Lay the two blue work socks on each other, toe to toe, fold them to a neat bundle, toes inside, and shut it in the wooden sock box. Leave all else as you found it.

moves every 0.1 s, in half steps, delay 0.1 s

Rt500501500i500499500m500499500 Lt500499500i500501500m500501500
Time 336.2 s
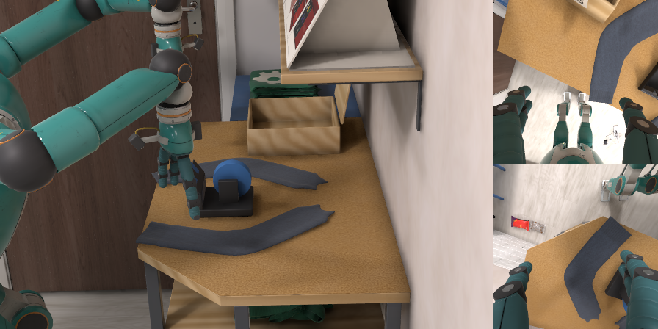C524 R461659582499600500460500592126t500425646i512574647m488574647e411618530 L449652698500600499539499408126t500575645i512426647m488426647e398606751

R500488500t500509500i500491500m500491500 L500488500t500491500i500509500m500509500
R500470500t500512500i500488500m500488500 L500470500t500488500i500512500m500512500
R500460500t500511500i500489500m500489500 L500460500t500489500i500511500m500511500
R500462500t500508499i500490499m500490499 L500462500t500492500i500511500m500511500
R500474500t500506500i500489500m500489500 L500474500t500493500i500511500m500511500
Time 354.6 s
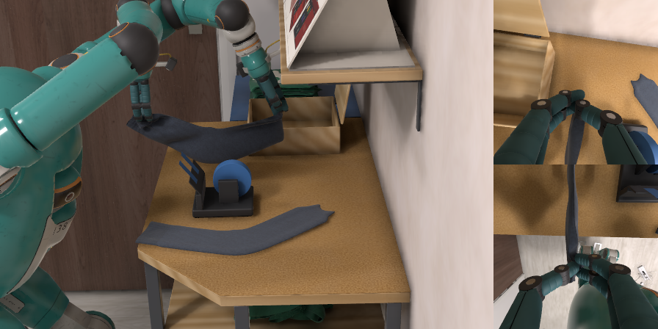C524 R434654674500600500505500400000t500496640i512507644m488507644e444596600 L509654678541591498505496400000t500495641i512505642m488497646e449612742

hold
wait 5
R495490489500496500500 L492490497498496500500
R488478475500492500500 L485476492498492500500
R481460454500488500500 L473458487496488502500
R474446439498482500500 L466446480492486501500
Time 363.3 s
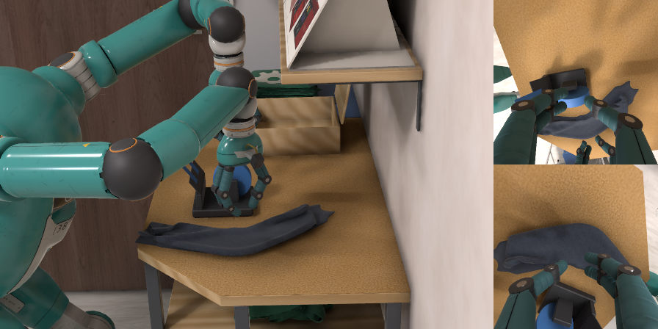C524 R491673596500600501410501457024t500479646i512520647m488520646e451624535 L483654640501600500598499481024t500521646i512480646m488479647e465604711

R525508507500524500500e509498515 L494496495
R516506506500516500500e507494513 L498500500
R508502503
hold
hold
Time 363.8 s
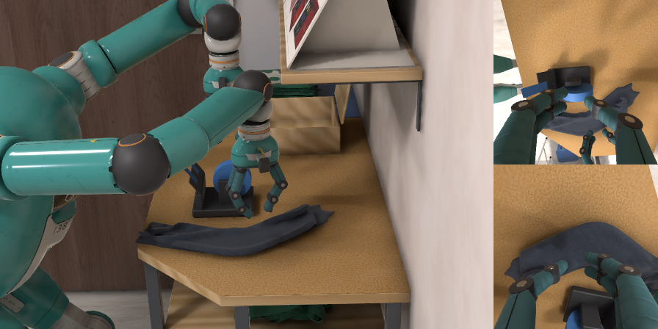C524 R496674597500600500404500473024t500479646i512520647m488520646e452624537 L482653639500600500599500486024t500521646i512480646m488479647e465603710

R500508500t500495500i500504500m500504500
R500518500t500493500i500507500m500507500
R500532500i500506500
R500540500
R500540500
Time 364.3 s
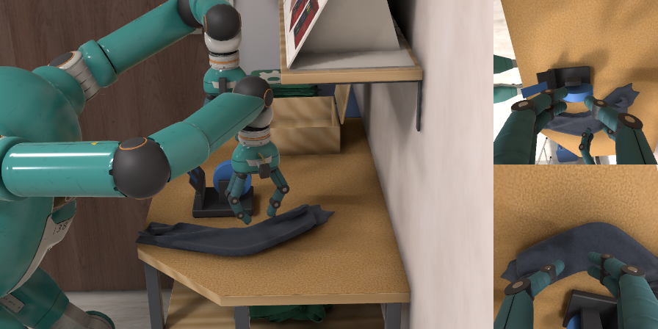C524 R496680597500600500404500473036t500473646i512526647m488526646e452627537 L482653639500600500599500486024t500521646i512480646m488479647e465603710

R500536500
R500528500
R500520500
R500512500
R500510500
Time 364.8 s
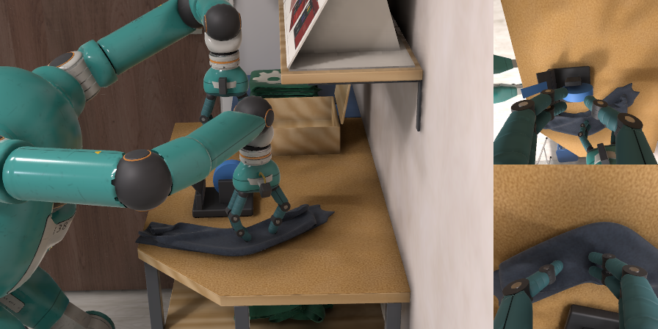C524 R496687597500600500404500473038t500472646i512527647m488527646e452630537 L482653639500600500599500486024t500521646i512480646m488479647e465603710

hold
Rm500500501
Rt500499500
hold
Rt500503500i500498501m500497501
R500508500t500505500i500496500m500495500
R500506500
Rt500505500i500495500m500494500
Rt500505500
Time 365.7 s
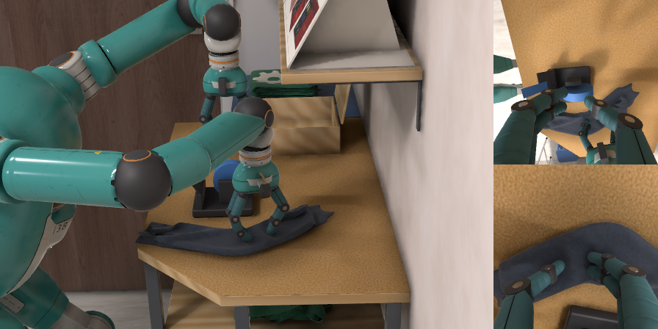C524 R496687597500600500404500472033t500475646i512525646m488525647e453630537 L482653639500600500599500486024t500521646i512480646m488479647e465603710

Rt500505500i500496500m500495500
Rt500505500i500495500m500494500
R502508498t500505500
Rt500505500i500495500m500494500
Rt500506500i500495500m500494500
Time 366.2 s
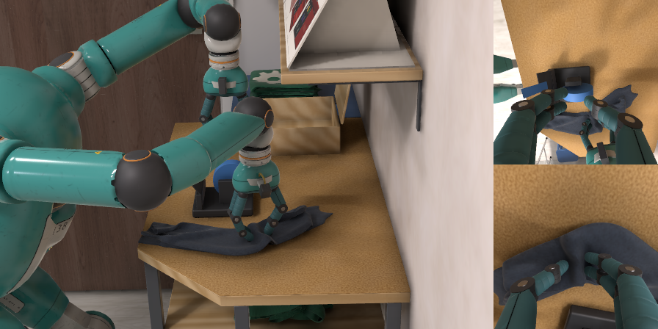C524 R496687597500600501404500472022t500481646i512521646m488520647e453630537 L482653639500600500599500486024t500521646i512480646m488479647e465603710

Rt500506500i500495500m500494500
Rt500506499i500495500m500494499
Rt500506499i500495500m500494499
Rt500506500i500495500m500494500
Rt500505500i500495500
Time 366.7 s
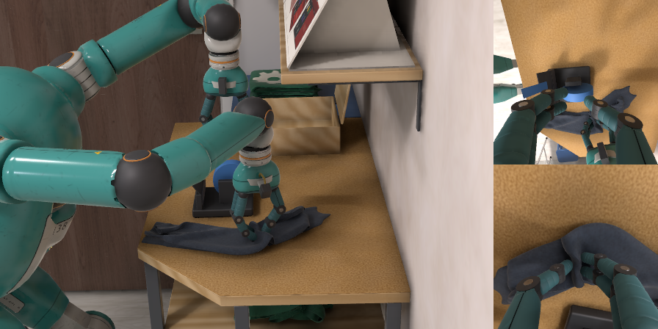C524 R496687597500600501404500472008t500488646i512515647m488513647e452631537 L482653639500600500599500486024t500521646i512480646m488479647e465603710

Rt500505500i500495500m500495500
Rt500500499i500495500m500493499
Ri500494500m500493499
Ri500493499m500498499
Ri500493499
Rt500512495i500492496m500491496
Rt500523489i500484492m500482492
R496498498t500531481i500476487m500474487
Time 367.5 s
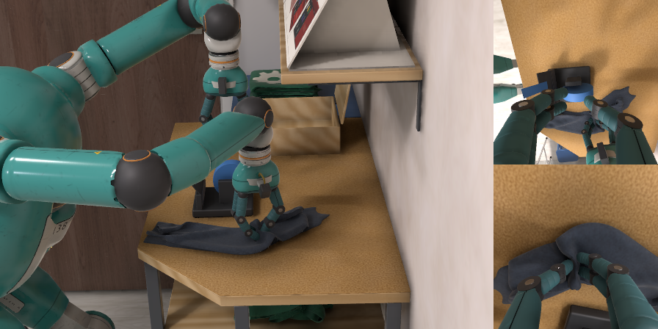C524 R496687597500600500404500472003t500489646i512508647m488509647e452631537 L482653639500600500599500486024t500521646i512480646m488479647e465603710

R488482497i500477487
R478456496
R469432493
R457422490
R449424489i500478488
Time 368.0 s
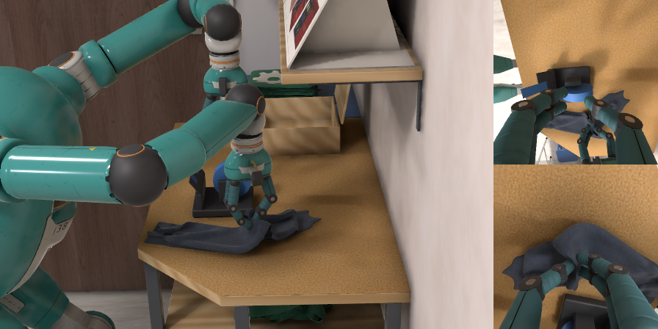C524 R490676596500600500404500473001t500490645i512508646m488508647e449624532 L482653639500600500599500486024t500521646i512480646m488479647e465603710

R443426488
R437428486
R433432485e470458475
R433434485
R433436485
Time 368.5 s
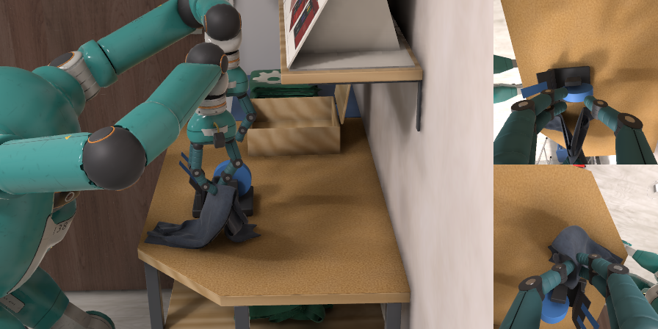C524 R473656592501600500404501472001t500490645i512508646m488508647e442613525 L482653639500600500599500486024t500521646i512480646m488479647e465604710

R437442486
R449458489
R465472492
R482486496
hold
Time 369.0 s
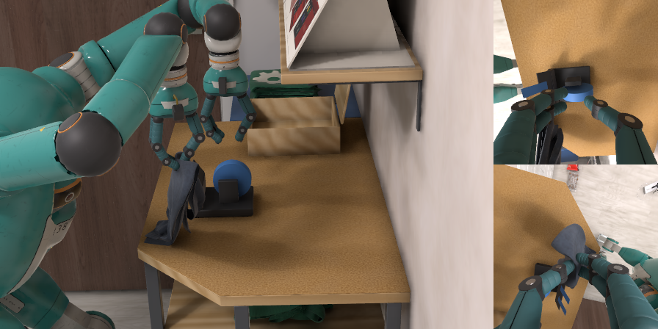C524 R459644589501600500404501472001t500490645i512508646m488508647e436608522 L482653639500600500599500486024t500521646i512480646m488479647e465603710

hold
hold
hold
hold
R500500500
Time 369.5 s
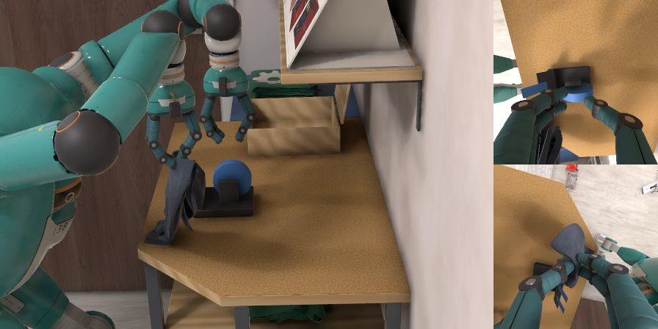C524 R459644589500600500404500472001t500490645i512508646m488508647e437608522 L482653639500600500599500486024t500521646i512480646m488479647e465603710

hold
hold
hold
hold
hold
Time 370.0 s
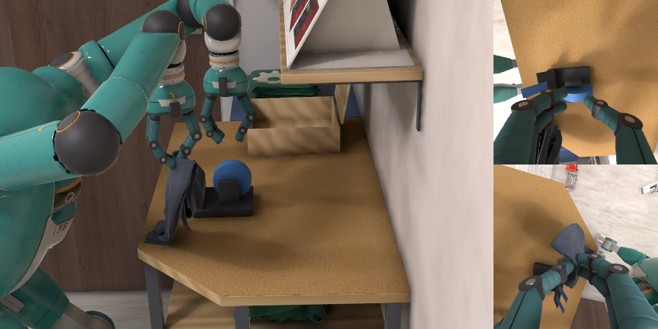C524 R459644589500600500404500472001t500490645i512508646m488508647e437608522 L482653639500600500599500486024t500521646i512480646m488479647e465603710

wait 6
R512510501
R524520504
R541536510
R555552514
R563560514
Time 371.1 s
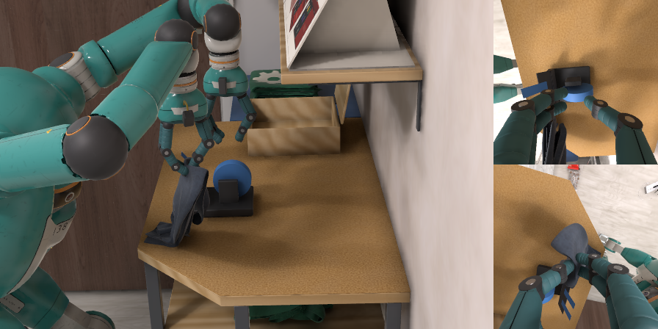C524 R466650591500600500404500473001t500490645i512508646m488508647e439610523 L482653639500600500599500486024t500521646i512480646m488479647e465603710

R565562515
R565564513e526526525
R565566515
R563562514 L500500500
R557558512
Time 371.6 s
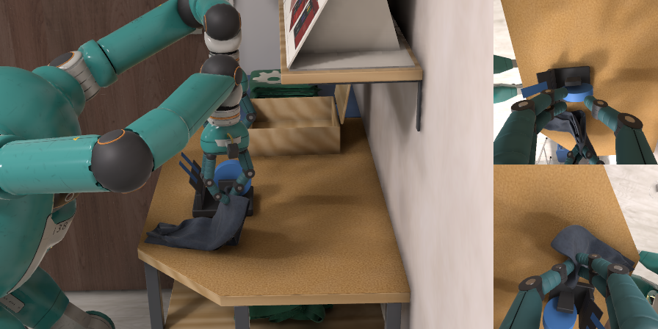C524 R486669595499600500404499472001t500490645i512508646m488508647e448621532 L482653639500600500599500486024t500521646i512480646m488479647e465603710

R547548509
R537540508
R529532507
R523526506
R516518504
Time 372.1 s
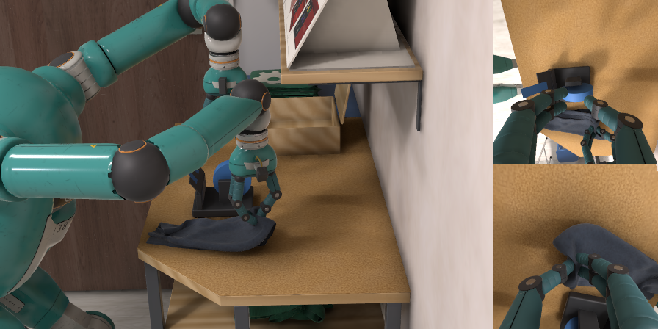C524 R496680597500600500404500473001t500490645i512508646m488508647e452627537 L482653639500600500599500486024t500521646i512480646m488479647e465603710

R510512503
hold
hold
hold
R502498500t500528482i500479488m500477487 Lt500506500i500494500m500495500
R504498500t500516490i500491494m500489493 Lt500514500i500485500m500487500
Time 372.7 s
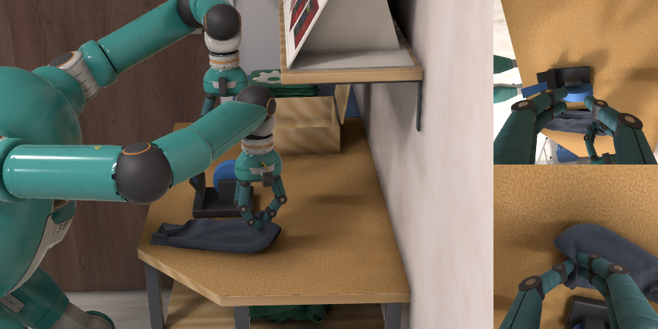C524 R497681598500600500404500473001t500490645i512508646m488508647e453628538 L482653639500600500599500486026t500522646i512479647m488479647e465603710

R508498503t500494498i500509499m500508498 Lt500515500i500485500m500485500
R510498503t500482500i500519500m500518500 Li500489500m500489500
R510498503t500480501i500520501m500520501
R510498503
R512496503t500494501i500506501m500506501
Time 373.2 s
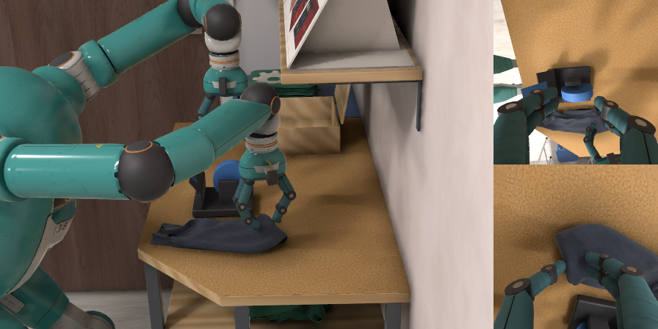C524 R499681598500600500404500473034t500474645i512525646m488525646e453628539 L482653639500600500599500486055t500537646i512465647m488465647e465603710

R512496503t500499500i500501500m500501500
R510492503t500501500i500499500m500499500
R508484503t500501500i500499500
R506472501500498498500
R502464496500496498500 L500500498
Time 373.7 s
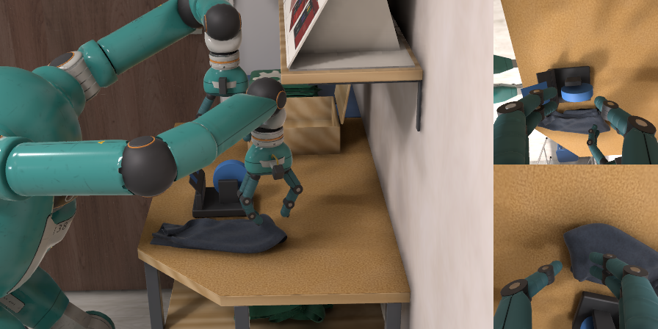C524 R502677599500600500404501472039t500471645i512528646m488528647e454626542 L482653639500600500599500486055t500537646i512464647m488464647e465603710

R497464488501488494500 L495498485
R494470481501480490500 L491496467502500500500
R492478475501474486500 L486496440504500500500
R493484471502470484500 L482500420506500501500
R491488469502470484500 L479512411e509492408
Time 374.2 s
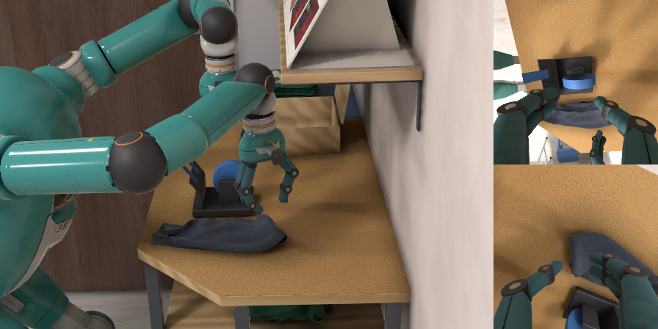C524 R501669594511599503412511454039t500471645i512527646m488528647e450623534 L479652627500600503599501486055t500537646i512464647m488464647e468602698

R491488469504468484500 L477526409502500498500e505496412
R493486471504468484500 L479540413
R493486469502468484500 L480552420498500500500
R491490469502468484500 L481560430494500499500
R491488469504468482500 L482560438494500499500
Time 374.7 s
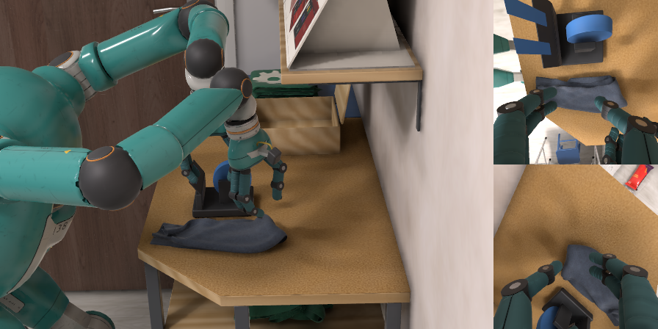C524 R499666586523597509430523432039t500471645i512527646m488528647e443623523 L474662606500600504599501486055t500537646i512464647m488464647e469604679

R491488469504468484500 L487546452494500499500
R493486469502468484500 L493530469
R493488471502468484500 L495514487
R493488469504470484500 L498504498
R493488469504470484500
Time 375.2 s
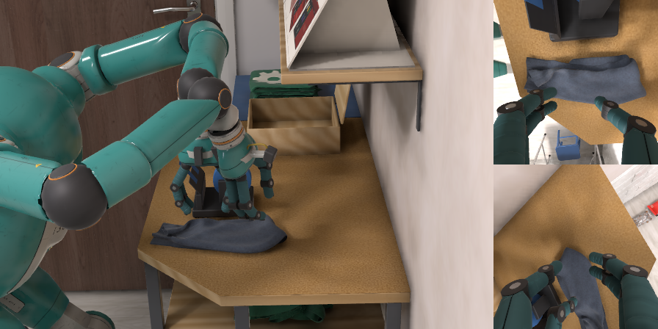C524 R497662577534591522462535415039t500471645i512527646m488528647e430624509 L471671597500600500599500486055t500537646i512464647m488464647e470609670

R493490471501472486500
R494492479501478488500
R497494488503486492500
R499498494
R500500498
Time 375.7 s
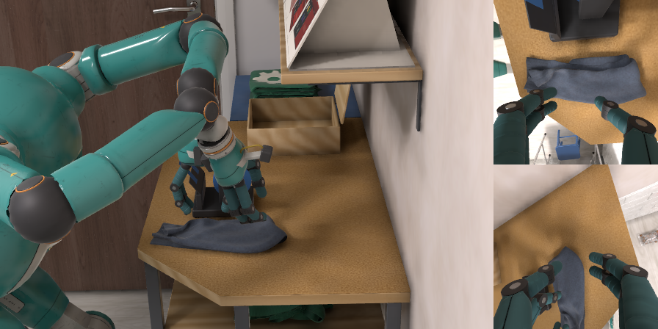C524 R496660572538587530480539410039t500471645i512527646m488528647e422625504 L471671597500600500599500486055t500537646i512464647m488464647e470609670

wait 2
L504508500
L508520501500498500500
L512534501
L516544500500496500500
L514546499500496500500
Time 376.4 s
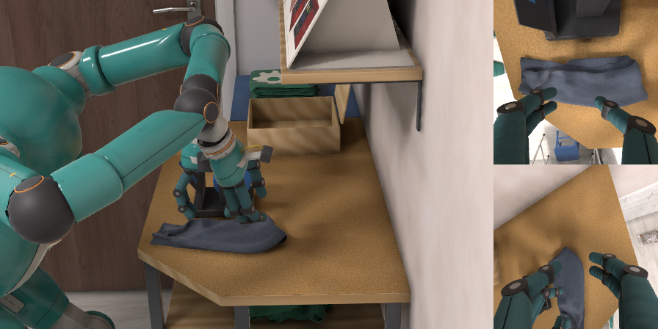C524 R496660572538587530480540410039t500471645i512527646m488528647e422625504 L473675597500600500599500487055t500537646i512464647m488464647e470612670

L512542501
L506532501500498500500
L502522500
L500516500
L500512500
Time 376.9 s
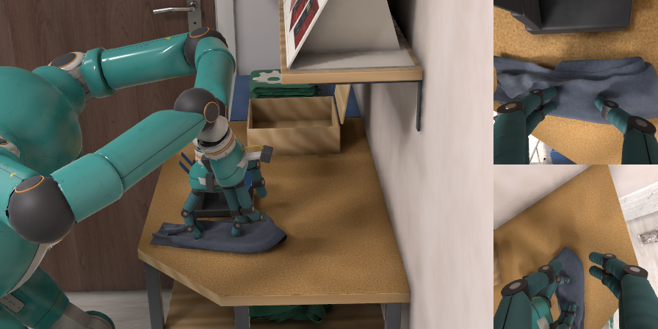C524 R496660572538587530480539410039t500471645i512527646m488528647e422625504 L476685597500600500599500489055t500537646i512464647m488464647e472617670

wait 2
L500506500t500496500i500504500m500504500
L500504500t500495500i500505500m500505500
Lt500495500
L500508500t500495500i500505500m500505500
Lt500495500i500505500m500505500
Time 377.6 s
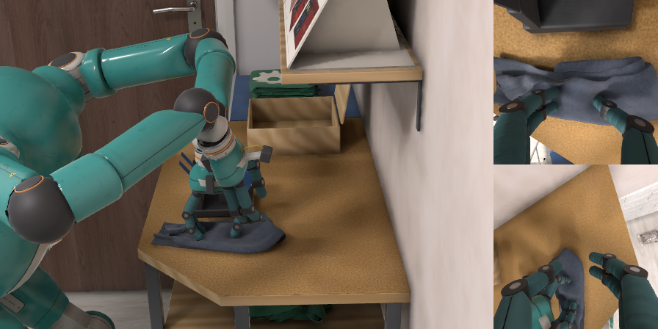C524 R496660572538587530480539410039t500471645i512527646m488528647e422625504 L476686597500600500599500489049t500534646i512468646m488468647e472618670

L500506502t500495500m500505500
Lt500494500i500505500m500505500
Li500505500m500505500
Lt500494499m500505500
Lt500494499i500505500m500505500
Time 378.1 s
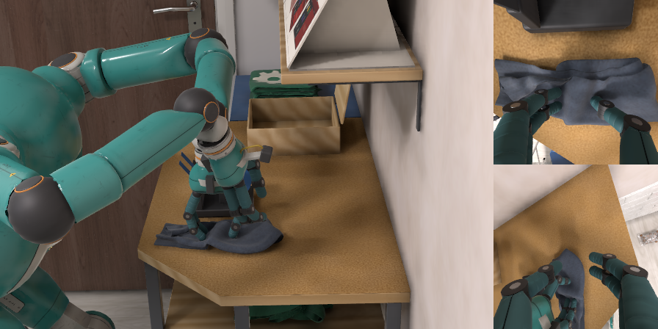C524 R496660572538587530480540410039t500471645i512527646m488528647e422625504 L476685597500600500599500489040t500530646i512472646m488473647e472617670

Lm500505500
Lt500495500i500505500m500505500
Lt500495500m500505500
Lt500495500i500504500m500506500
Lt500494500i500505500m500506500
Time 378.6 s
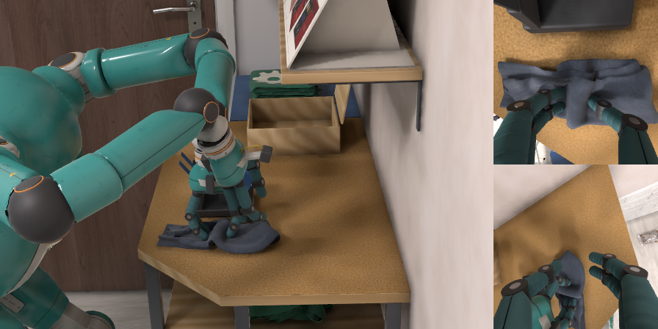C524 R496660572538587530480540410039t500471645i512527646m488528647e422625504 L476685597500600500599500489031t500526646i512477646m488479647e472617670

Lm500506500
Lt500499499i500505500m500506499
Li500505500m500506499
Lm500506499
Li500505500m500505500
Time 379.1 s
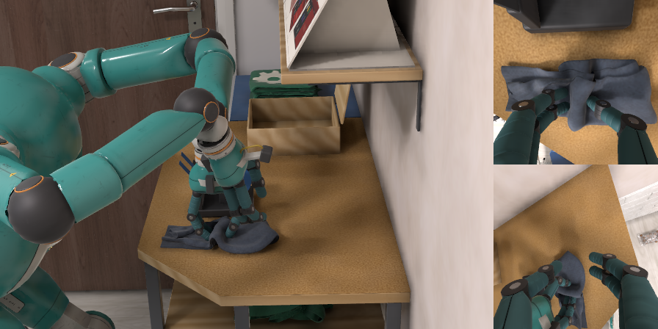C524 R496660572538587530480540410039t500471645i512527646m488528647e422625504 L476686597500600500599500489025t500525645i512481646m488485647e472617670

Lt500501500i500505500m500505500
Li500505500m500505500
Li500505500m500505500
Li500505500m500506500
Li500505500m500506500
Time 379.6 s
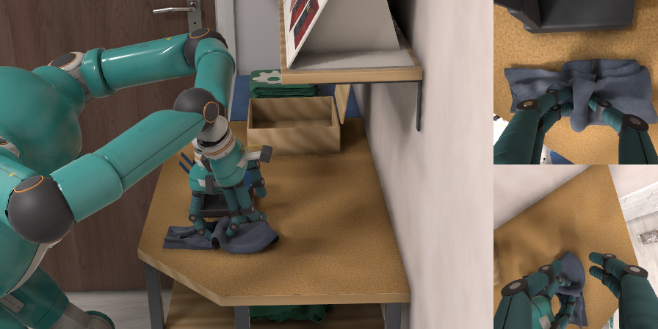C524 R496660572538587530480540410039t500471645i512527646m488528647e422625504 L475686597500600500599500489021t500526645i512486647m488490647e472617670

Li500505500m500506500
Lt500501500i500505500m500507499
Li500506500m500507499
Li500506499
L504494500i500506499
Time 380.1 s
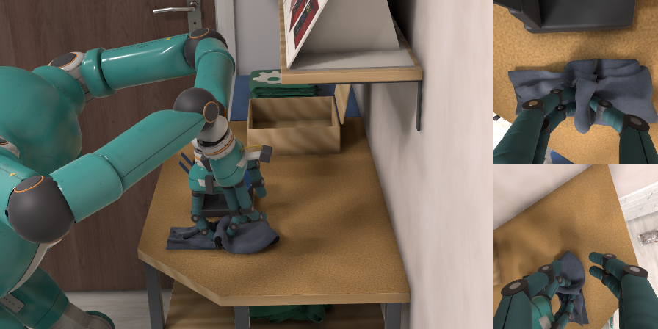C524 R496660572538587530480540410039t500471645i512527646m488528647e422625504 L475685597500600500599500489016t500528645i512492647m488497647e472617670

L504476500t500501500i500506499
L502446502i500505500
L500420504i500500499
L501406510t500488497i500507496m500509495
L504404517500498500500t500476492i500515491m500517490e484448517
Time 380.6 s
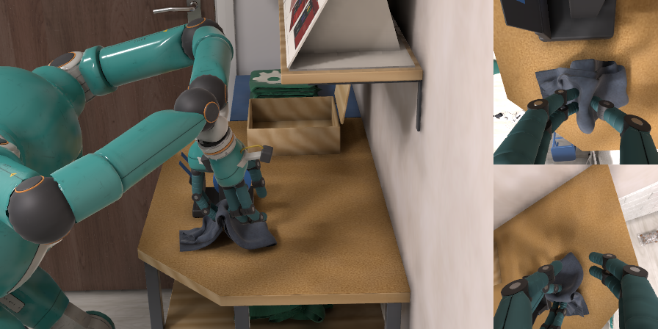C524 R496660572538587530480540410039t500471645i512527646m488528647e422625504 L476669598500600500599500489011t500527645i512497646m488500646e470610672

Re496490500 L508404525t500469487i500521488m500523486
L507404531500498502500t500471487i500520488
L509406535500498502500
L511408535500496500500i500520488
L509410533
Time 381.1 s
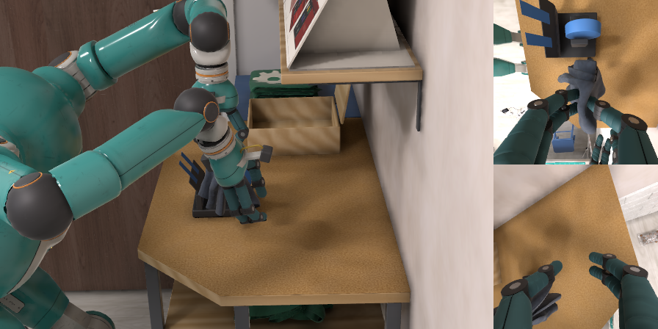C524 R496660572538587530480540410039t500471645i512527646m488528647e422624504 L478646606500600500600500491006t500523644i512499645m488501646e467600677

L507416531500498500500
L506436525
L504458517502498500500
L501478506
hold
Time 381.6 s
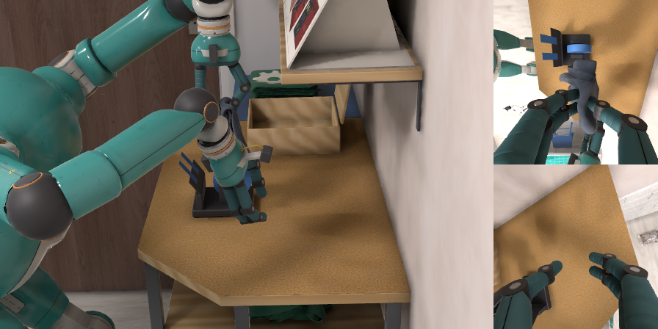C524 R496660572538587530480540410039t500471645i512527646m488528647e422624504 L479628612500600500600500493006t500523644i512499645m488501646e463591681

hold
hold
hold
hold
hold
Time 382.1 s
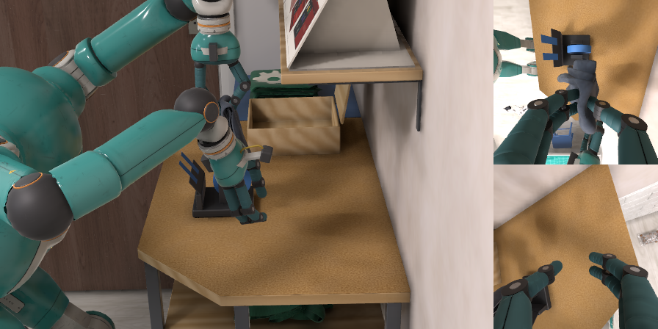C524 R496660572538587530480540410039t500471645i512527646m488528647e422624504 L479628612500600500600500493006t500523644i512499645m488501646e463591681

hold
hold
hold
hold
hold
